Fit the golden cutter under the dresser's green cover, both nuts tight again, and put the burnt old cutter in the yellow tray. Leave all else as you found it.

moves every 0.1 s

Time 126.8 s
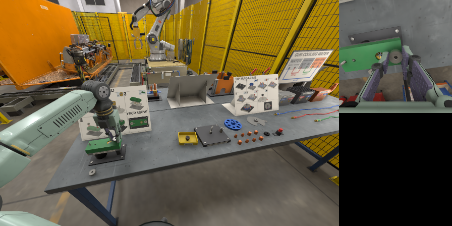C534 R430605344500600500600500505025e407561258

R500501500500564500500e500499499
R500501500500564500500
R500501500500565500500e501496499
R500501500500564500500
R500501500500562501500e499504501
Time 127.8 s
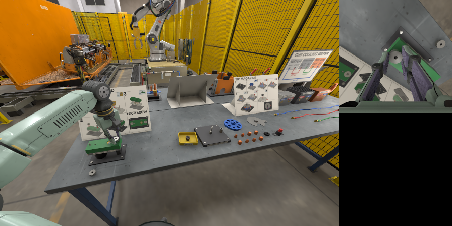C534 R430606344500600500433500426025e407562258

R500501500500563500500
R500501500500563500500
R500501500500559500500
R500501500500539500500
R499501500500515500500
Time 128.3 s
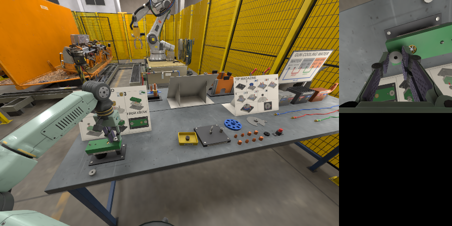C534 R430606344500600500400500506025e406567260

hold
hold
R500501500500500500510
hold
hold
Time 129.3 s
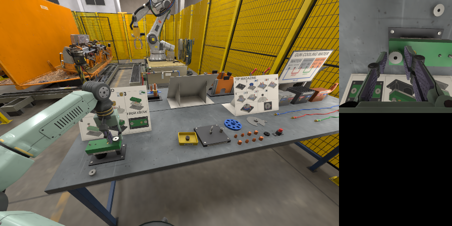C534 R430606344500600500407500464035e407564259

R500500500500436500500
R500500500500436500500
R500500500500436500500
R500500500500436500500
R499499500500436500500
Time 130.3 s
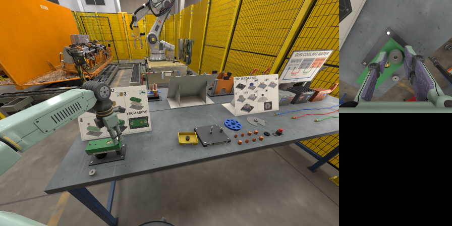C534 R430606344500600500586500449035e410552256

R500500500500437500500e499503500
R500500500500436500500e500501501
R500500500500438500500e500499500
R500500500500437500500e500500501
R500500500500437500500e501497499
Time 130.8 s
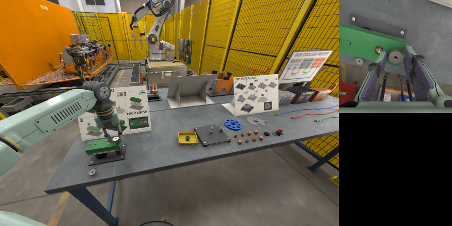C534 R430606344500600500583500556035e410552256

R500500500500437500500e499503499
R500499500500437500500
R500500500500437500500e499502500
R500500500500440500484e500500500
R501501500500462500500
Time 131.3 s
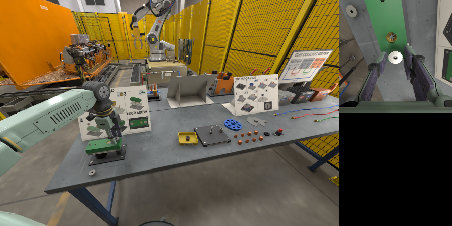C534 R430606344500600500491500600034e410552256

R500500500500484500500
hold
hold
hold
R500499500500505500500
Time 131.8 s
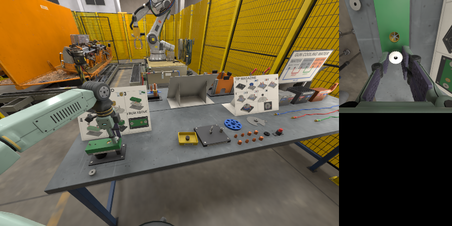C534 R430606344500600500485500599025e410551256

R500499500500525500500
R500499500500548500500
R500499500500561500500
R500500500500562500500e494521505
R500500500500563500500
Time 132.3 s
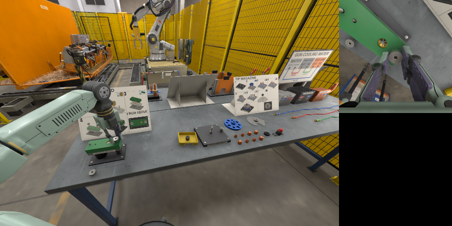C534 R430606344500600500567500574025e408558257

R500500500500564500500
R500500500500564500500e500501500
R500500500500564500500
R500500500500564500500e499504501
R500500500500563500500e500498499
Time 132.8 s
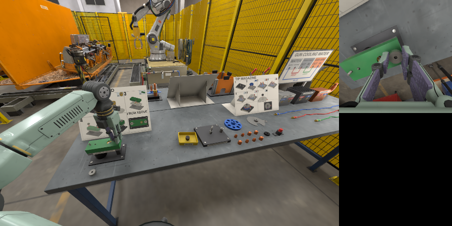C534 R430606344500600500596500472025e407562258

R500500500500563500500
R500500500500564500500e500501500
R500500500500564500500e501497499
R500500500500563500500
R500500500500564500500e500500501
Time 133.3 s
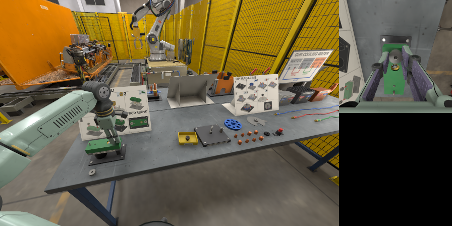C534 R430606344500600500516500401025e407561258

R500500500500563500500e500499500
R500500500500564500500
R500500500500564500500e500500500
R500500500500562500500e501496499
R500500500500564500500
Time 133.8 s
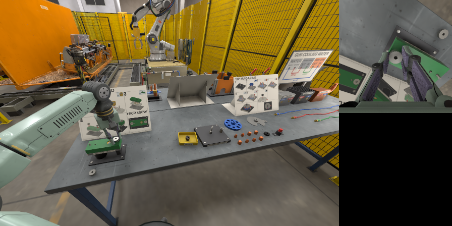C534 R430606344500600500418500443025e407561258

R500500500500564500500
R500500500500559500500
R500500500500539500500
hold
R500500500500503500500
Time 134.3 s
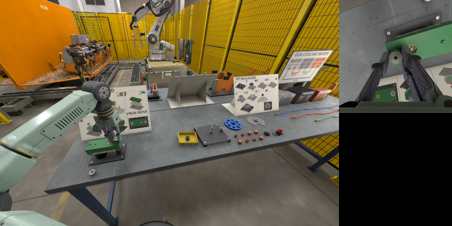C534 R430606344500600500400500507025e406566259

hold
hold
R500500500500500500510
hold
hold
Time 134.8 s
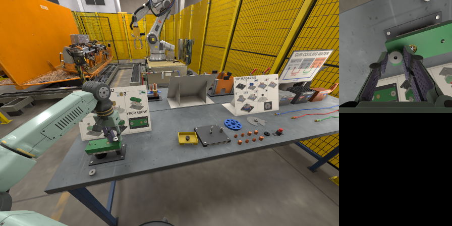C534 R430606344500600500400500508035e406566259

hold
R500500500500496500500
R500500500500475500500
R500500500500452500500
R500500500500440500500
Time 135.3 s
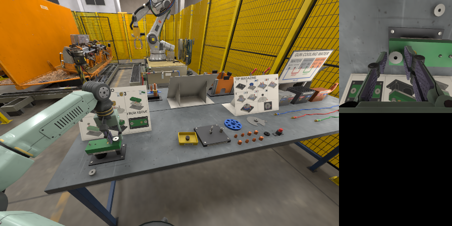C534 R430606344500600500403500474035e407564259

R500500500500437500500
R500500500500437500500
R499499500500435500500e505479495
R500499500500437500500
R500499500500436500500
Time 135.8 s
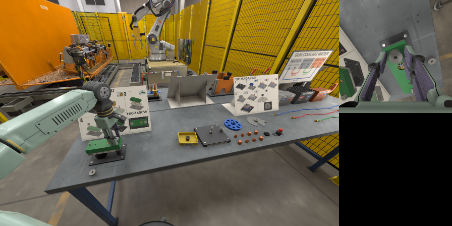C534 R430606344500600500492500400035e409555257

R500500500500438500500e503491497
R499500500500437500500e501497498
R500500500500436500500e501497498
R500500500500437500500e499502499
R500500500500437500500
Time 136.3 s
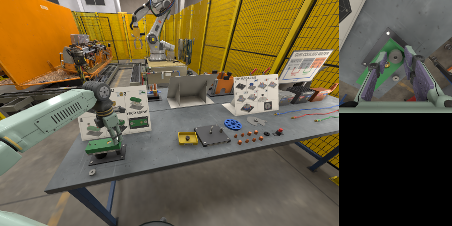C534 R430606344500600500586500450035e410552256

R500500500500436500500e499502500
R500500500500437501500e500499499
R501500500500436500500e499502500
R500500500500437500500e500499499
R500500500500437500500e499503500
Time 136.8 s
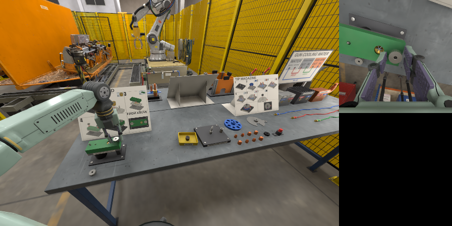C534 R430606344500600500583500556035e410552256

R500500500500437500500e500501500
R500500500500437500500e501499500
R500500500500436500500e500500500
R500500500500442500484
R500500500500461500500
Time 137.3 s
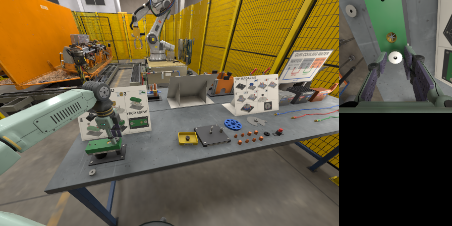C534 R430606344500600500491500600033e410551256

R500500500500485500500
hold
hold
hold
R500500500500504500500
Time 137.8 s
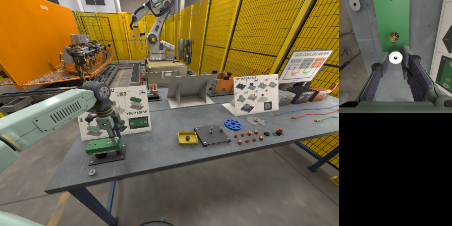C534 R430606344500600500485500599025e411550256

R500500500500525500500e496511502
R500500500500548500500
R500500500500561500500
R500500500500563500500
R500500500500563500500
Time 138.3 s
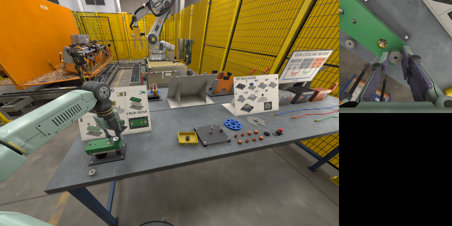C534 R430606344500600500567500574025e408557257

R500500500500563500500
R500500500500564500500e498510503
R500500500500563500500e500501500
R500500500500564500500
R500500500500563500500e500500500
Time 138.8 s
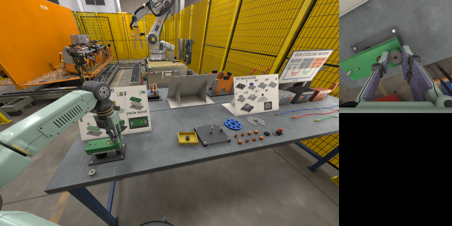C534 R430606344500600500596500472025e407561258

R500500500500564500500e500498499
R500500500500564500500
R500501500500564500500e500500500
R500501500500564500500e500499498
R500501500500563500500
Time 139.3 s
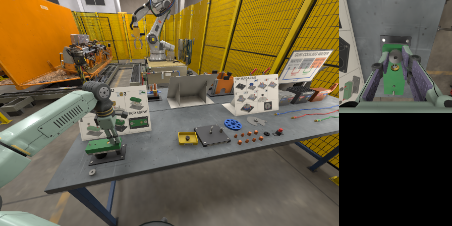C534 R430606344500600500515500401025e407561258

R500501500500563500500e500499499
R500501500500563500500
R500501500500562500500e499504500
R500501500500564500500e500499499
R500501500500564500500e500499499
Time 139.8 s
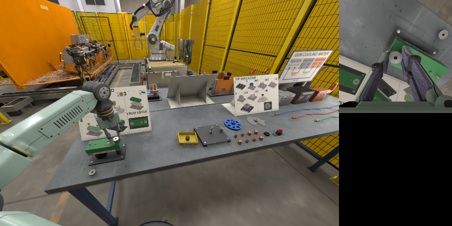C534 R430606344500600500418500443025e407562258

R500501500500564500500
R500501500500558500500
R500501500500538500500
R500501500500516500500
hold
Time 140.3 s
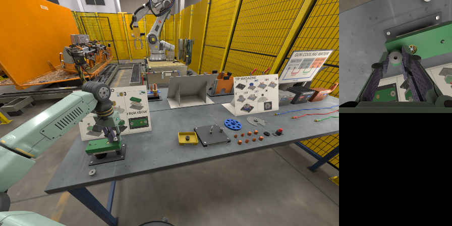C534 R430606344500600500400500507025e406565259

hold
R500501500500500500510
hold
R500500500
hold
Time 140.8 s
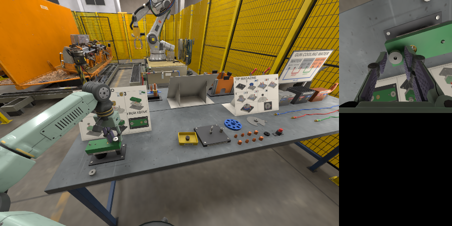C534 R430606344500600500400500508035e406565259

R500499500500496500500
R500500500500475500500
R500500500500452500500
R500500500500439500500
R500500500500437500500e504481495
